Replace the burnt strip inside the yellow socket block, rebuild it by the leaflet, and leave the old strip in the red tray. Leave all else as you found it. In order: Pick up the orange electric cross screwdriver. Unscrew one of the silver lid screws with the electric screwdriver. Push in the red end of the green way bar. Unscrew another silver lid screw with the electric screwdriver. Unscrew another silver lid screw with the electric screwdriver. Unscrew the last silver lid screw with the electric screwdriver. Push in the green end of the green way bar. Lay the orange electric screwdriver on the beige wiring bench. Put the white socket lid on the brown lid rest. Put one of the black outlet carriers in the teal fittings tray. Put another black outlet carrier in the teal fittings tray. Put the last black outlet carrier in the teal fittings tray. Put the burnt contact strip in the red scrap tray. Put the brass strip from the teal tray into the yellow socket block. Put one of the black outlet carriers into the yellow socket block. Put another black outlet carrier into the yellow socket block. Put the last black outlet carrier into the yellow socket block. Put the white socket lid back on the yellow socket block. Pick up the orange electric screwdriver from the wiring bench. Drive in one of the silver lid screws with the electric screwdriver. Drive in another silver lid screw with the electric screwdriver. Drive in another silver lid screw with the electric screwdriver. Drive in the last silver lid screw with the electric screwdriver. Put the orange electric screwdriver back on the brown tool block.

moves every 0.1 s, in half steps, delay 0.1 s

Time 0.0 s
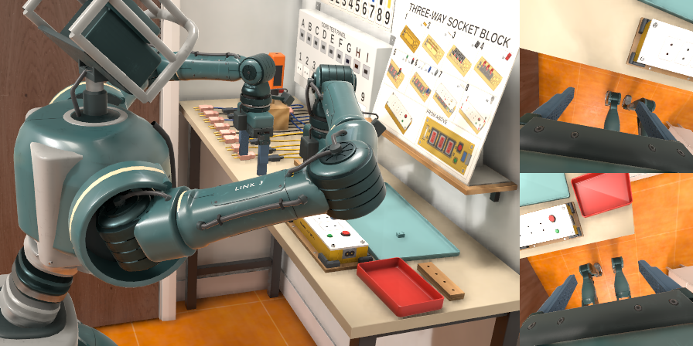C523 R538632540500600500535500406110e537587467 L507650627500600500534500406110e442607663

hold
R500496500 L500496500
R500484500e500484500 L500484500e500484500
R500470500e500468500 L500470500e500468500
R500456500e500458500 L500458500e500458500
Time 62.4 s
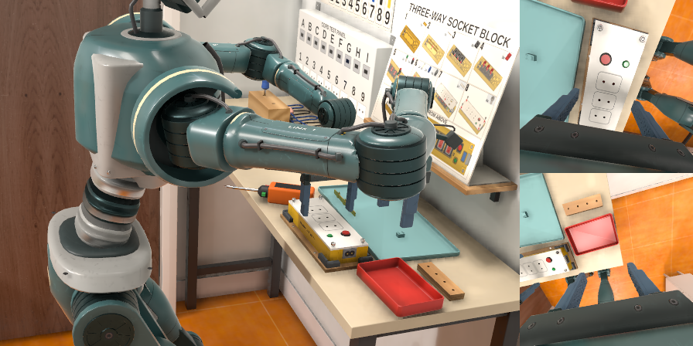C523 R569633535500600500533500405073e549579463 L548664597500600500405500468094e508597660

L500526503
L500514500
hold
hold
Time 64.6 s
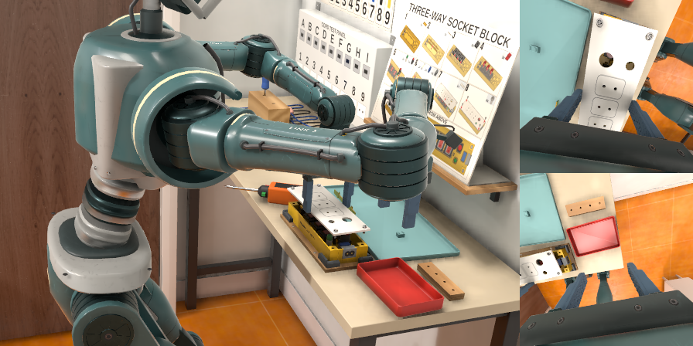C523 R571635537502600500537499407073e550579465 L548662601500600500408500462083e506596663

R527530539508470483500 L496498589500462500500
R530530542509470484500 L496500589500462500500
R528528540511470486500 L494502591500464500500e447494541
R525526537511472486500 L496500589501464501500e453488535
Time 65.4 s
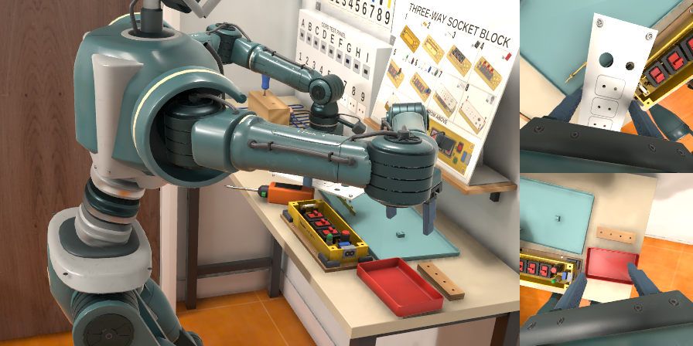C523 R581645552518597517569500428073e554584470 L546662640500600499442499419083e484594681

L496500589500464500500
L494500591500462500500
L494500591500462500500
L496500589500464500500
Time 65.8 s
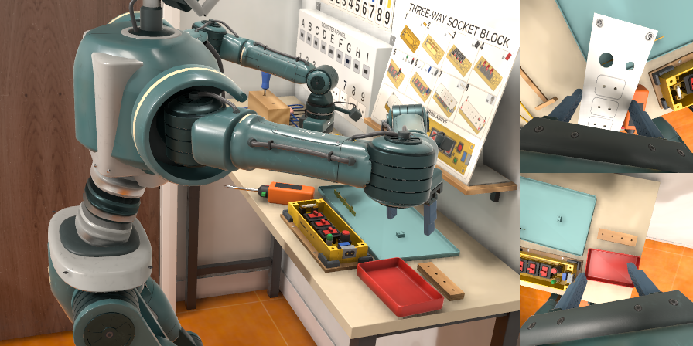C523 R581646552519597518570500428073e554584470 L546662657501600499464499407083e475594685

L498500589501464501500
L501498589501462501500
L512498589501462499500
L527500588501462499500
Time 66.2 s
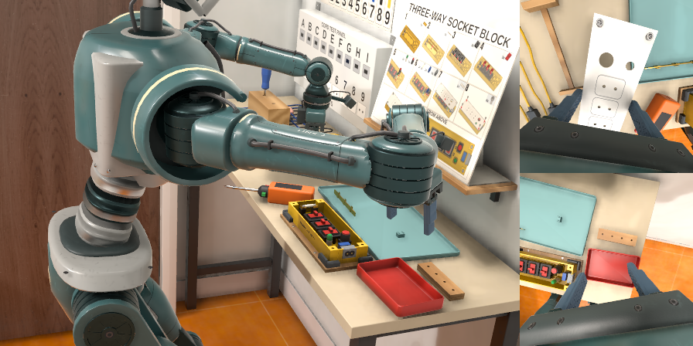C523 R581646552519597518570500428073e554584470 L545662677500600499491499400083e471594686

L543500582500464500500
L554500573500466500500
L551508559501472499500
L542520545503480500500
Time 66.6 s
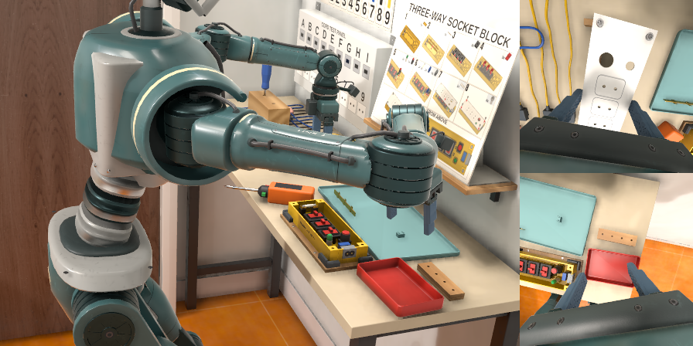C523 R581646552519597518570500428073e554584470 L554663697500600498523498403083e481596682

L526540528503490500500
L513554510501496499500
L504552501
L503538500
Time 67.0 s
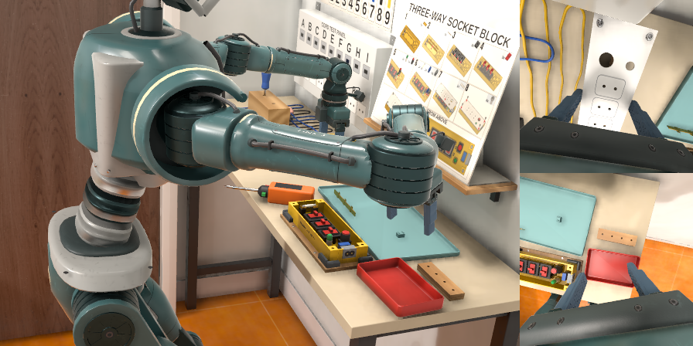C523 R581646552519597518570500428073e554584470 L559671704500600499533499405083e492601675

L500522500
L501508499
hold
hold
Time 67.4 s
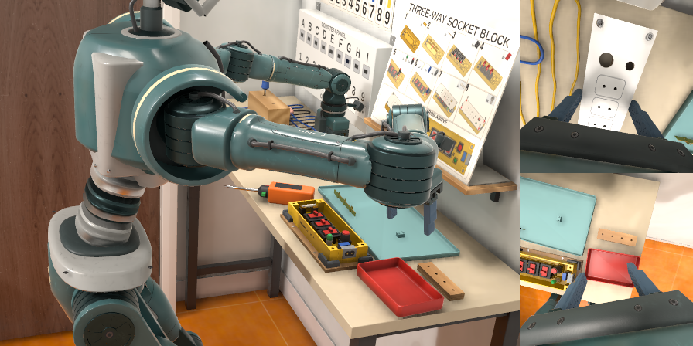C523 R581646552519597518570500428073e554584470 L560676704500600499533499405083e493603673

L500500500501500499511
hold
hold
hold
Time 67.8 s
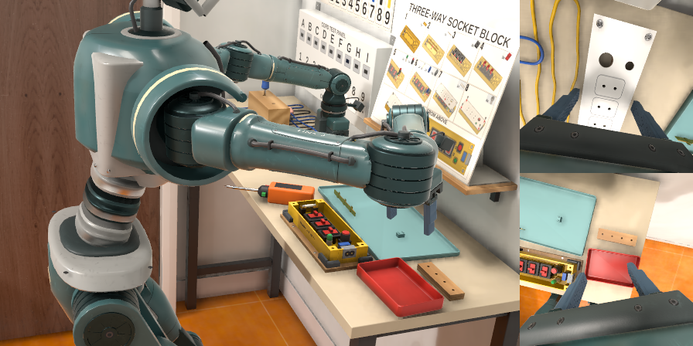C523 R581646552519597518570500428073e554584470 L560676704501600500532500405094e493603673

R499502501 L500498500
R493504507503496497500 L500480500e499482510
R486508515505490494500 L499458499
R478512520510482490500 L491438492500504500500
R470516529514476488500 L484432482499508501500
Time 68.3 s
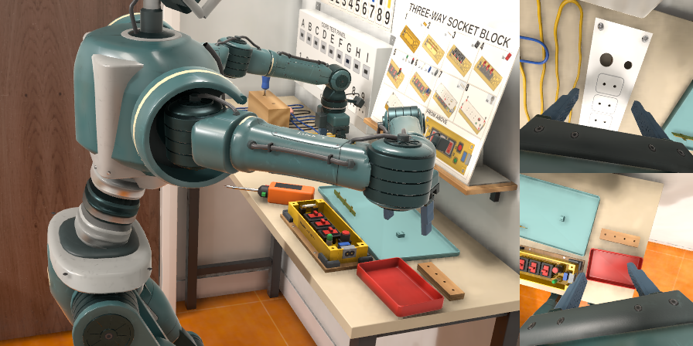C523 R580647554520596520572500431073e554586470 L560672704501600500532499405094e491600675

R464520535517474488500 L469450463499516501500
R463520536519474488500 L454476443500524500500
R461520538519472488500e496516493 L446492427500530500500
R461520538519472488500 L449498414499534501460
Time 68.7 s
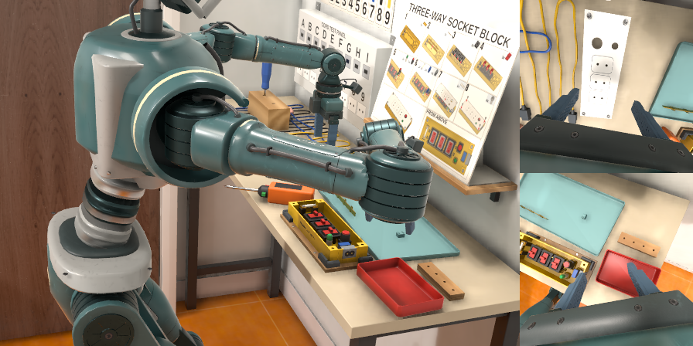C523 R572651561523590536584500445073e552590468 L553661696501600500521500402094e479594683

R460520537521472489500 L466502408499538501500
R460518537521472492500 L485502406499538501500e492492503
R460518537521472492500 L497502404499538501500
R459520535521474492500 L504502402499540501500
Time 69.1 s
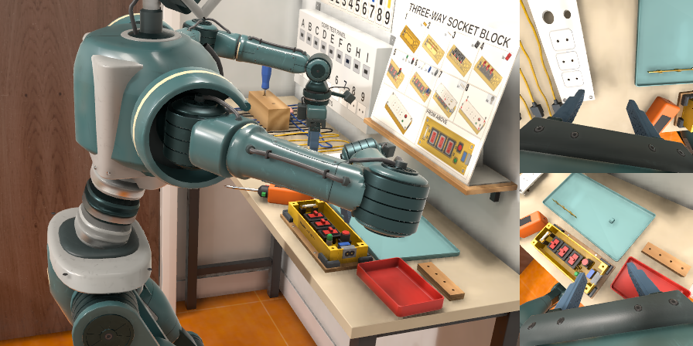C523 R564655570521582554593500464073e552594467 L545661677501600500494500400071e471593687

R463520531518476495500 L506502404500538500500
R470520526517480497500 L507500405500538500500
R482526516510488498500 L507500405500538500500
R492530506506494500500 L507500405499538501500e545498479
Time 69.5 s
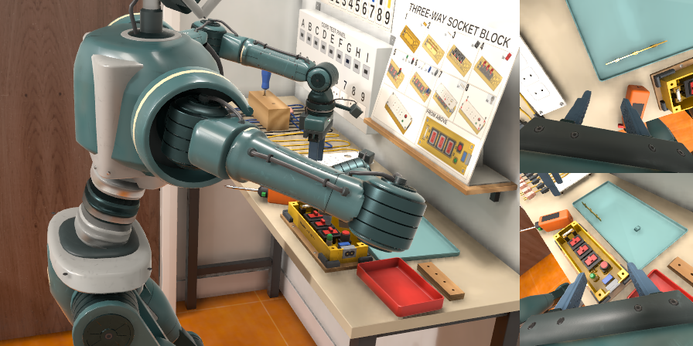C523 R556659577513572568598499482073e551600467 L546661656501600500465500406054e477594684

R497520503 L507500405499538501500
L509500404499538499500
L506502404500538500500
L506500406500536500500
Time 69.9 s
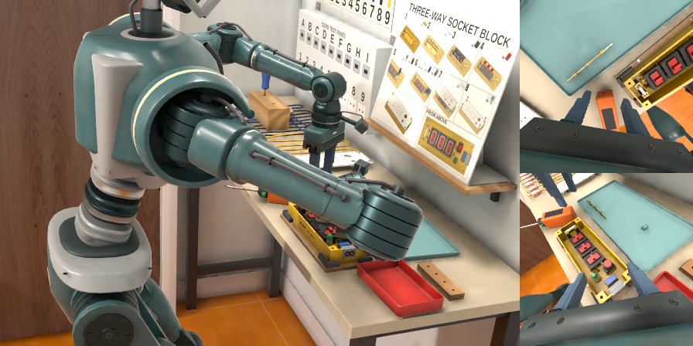C523 R554663578511570570599500485073e551603467 L547661637500600499443500418054e487594679

L507500405500536500500
L507500405500538500500e554502455
L507500405500538500500e555500447
L506500406500536500500e554502443
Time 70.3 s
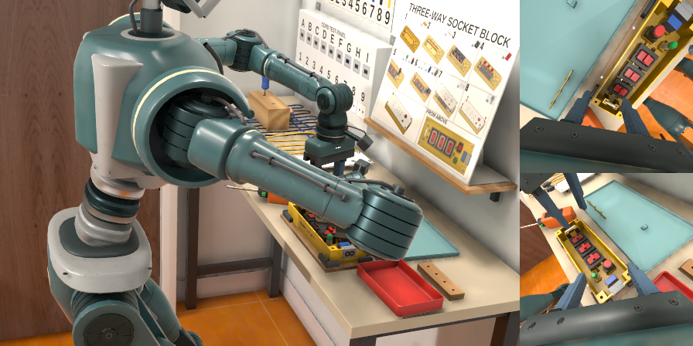C523 R554663578511570570599500484073e551603467 L548661616500600500422500437054e499595670

L505502414499534499500e545498449
L505502428499530499500e538504451
L506504450500520500500e524506465
R500500500 L501512470499510501500e515510476
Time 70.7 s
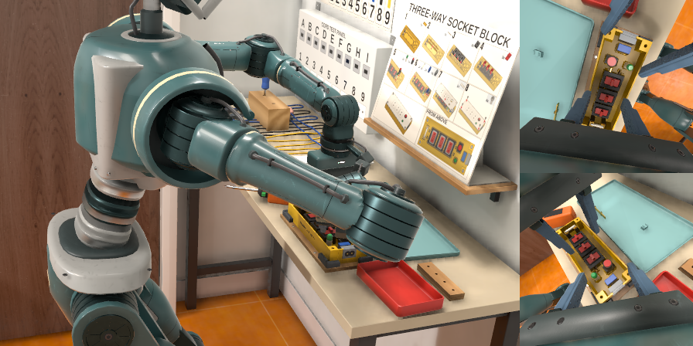C523 R554663578511570570599500484073e551603467 L550661595500600499407500463054e509596658

L501512487500504500500e504506493
Le501498499
hold
hold
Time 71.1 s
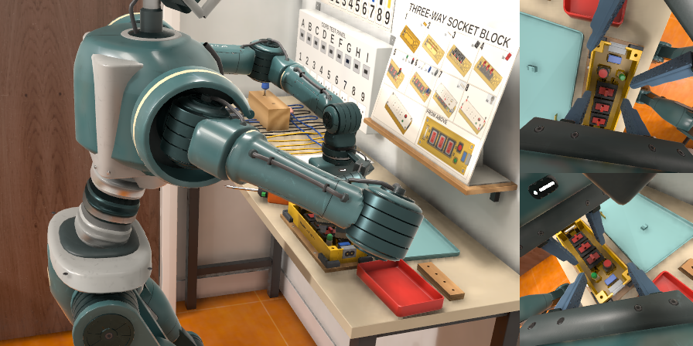C523 R554663578511570570599500484073e551603467 L550663591500600500405500468054e511597655

hold
R499516501 L500512500499500501497
R496530502 L500528500
R496532502 L500540500
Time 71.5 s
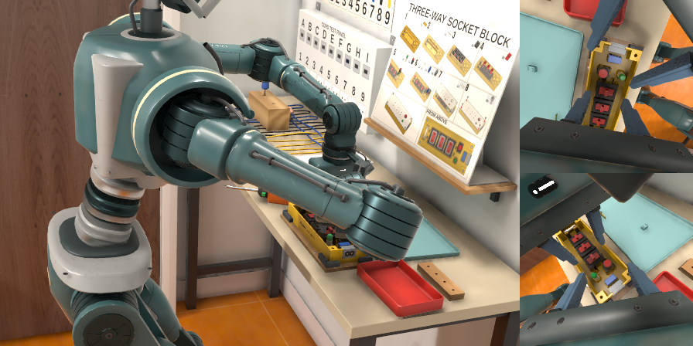C523 R554664578511570570599500484073e551603468 L550664591500600499405500467054e511597655

R499524501 L500546500
R499518499 L500540500
R501518496 L501530501
L501514501
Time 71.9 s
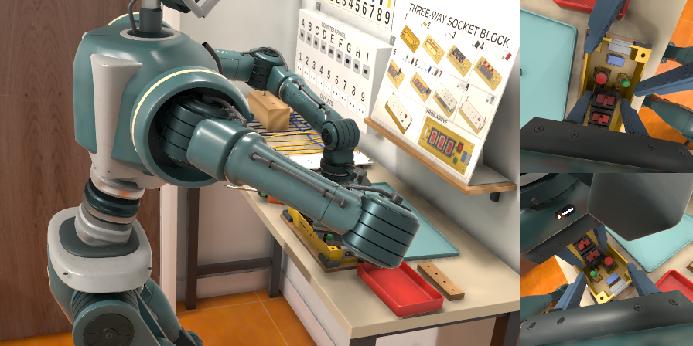C523 R554667578511569571599500485073e550606468 L550672591500600499405499468051e511602654

hold
hold
L501500501500500500480
hold
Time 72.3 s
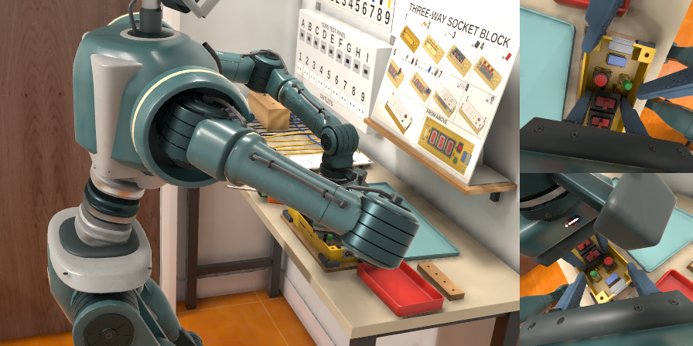C523 R554667578511569572599500485073e550606468 L549674591500600499405499468051e511603654

hold
hold
hold
L500500500500500500500
hold
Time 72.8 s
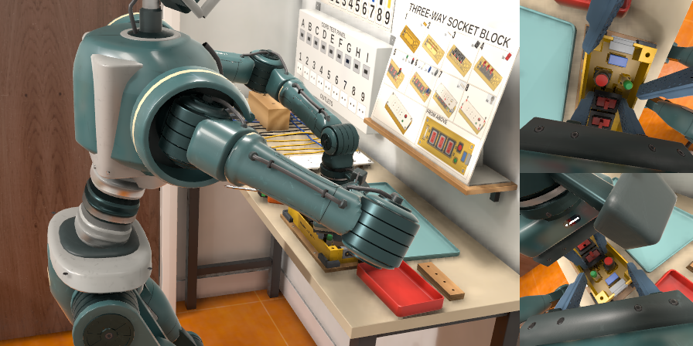C523 R554667578511569572599500485073e550606468 L550674591500600499405500468044e511603654

hold
L500486500
L501470499
L503456500
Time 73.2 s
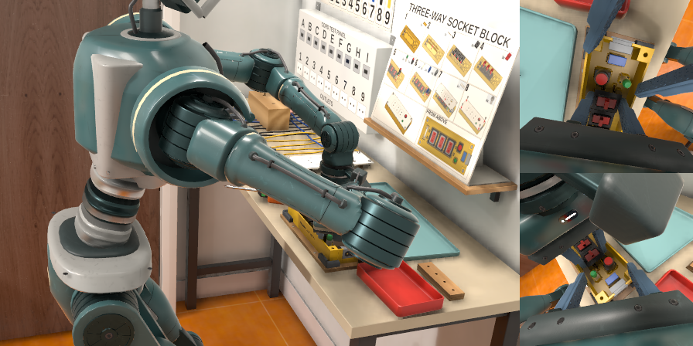C523 R554667578511569572599500485073e550606468 L550672591500600499405500468044e511602654

L508452500
L526464505
L547482509
L571492512
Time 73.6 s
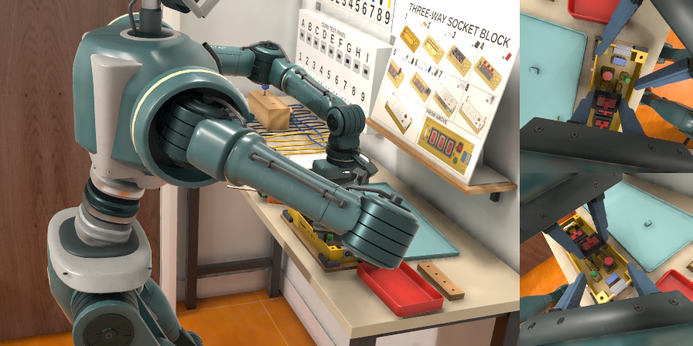C523 R554667578511569572599500485073e550606468 L552664591500600499405500468044e512598654

L585498514e523496461
L588500514e524492457
L584502513
L565514512
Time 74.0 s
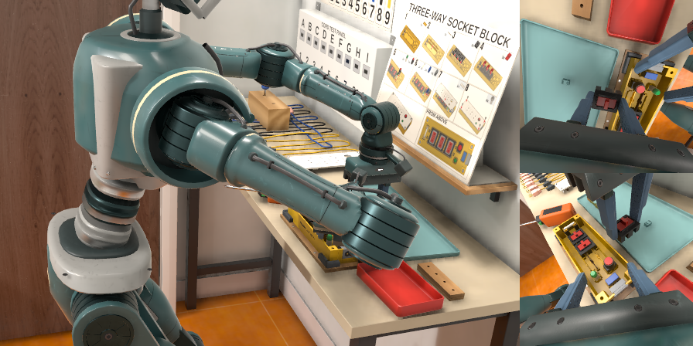C523 R554667578511569572599500485073e550606468 L569663594499600499405499468044e516597646

L546526510
L524544506
L510556501
L503550500
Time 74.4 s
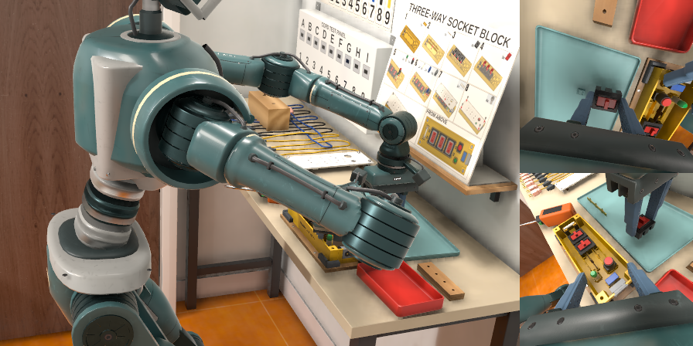C523 R554667578511569572599500485073e550606468 L579670596500600499405499468044e519600639

L501536501
L501520501
hold
hold
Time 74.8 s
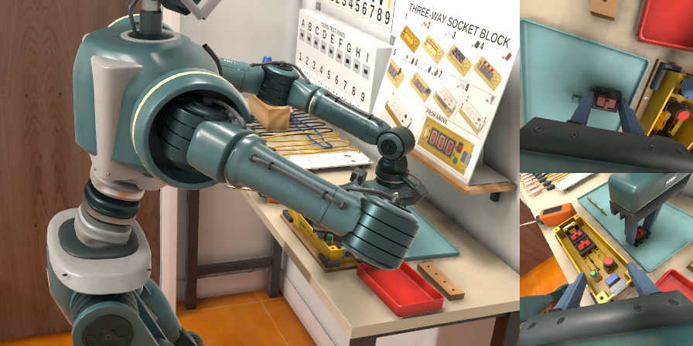C523 R554667578511569572599500485073e550606468 L579677596500600499405500468044e518605637

L500500500500500500510
L500500500500500500508
hold
hold
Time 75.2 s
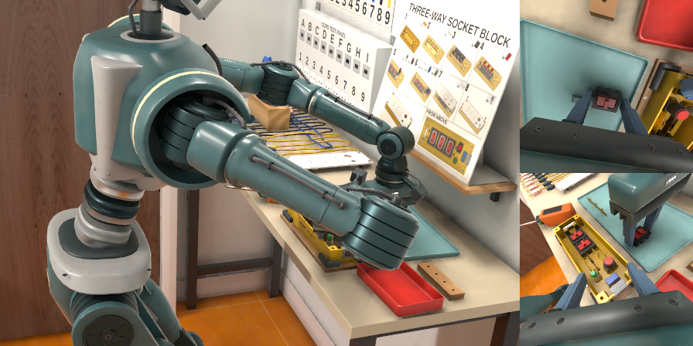C523 R554667578511569572599500485073e550606468 L579677596500600499405500468052e518605637

L503498500
L503482500
L500462500
L499448501e503466511
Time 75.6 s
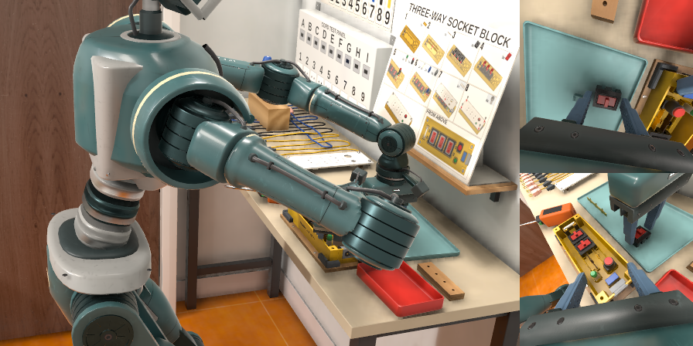C523 R554667578511569572599500485073e550606468 L579674596500600499405500468052e519604637

L493446502
L477462503
L456480506
L434494509
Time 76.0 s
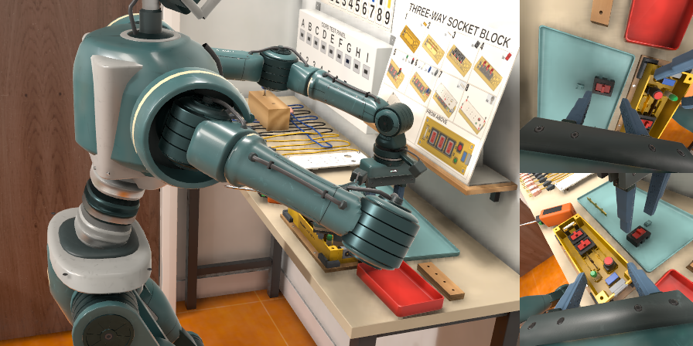C523 R554667578511569572599500485073e550606468 L576664596500600499405500468052e518598642

L415500511
L406504513
L406504513
L423506512e467494546
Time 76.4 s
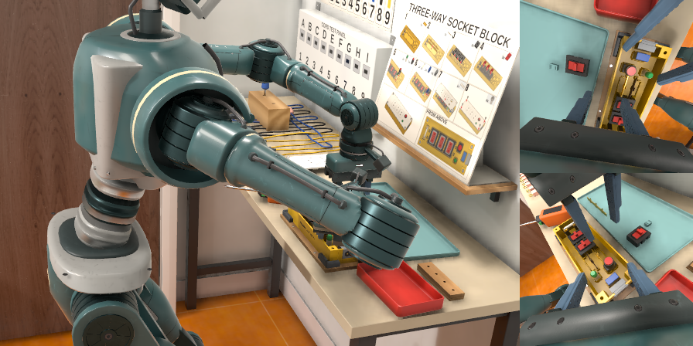C523 R554667578511569572599500485073e550606468 L557663599501600499405501468052e511597655

L442512509
L469530504
L487546502
L499548501
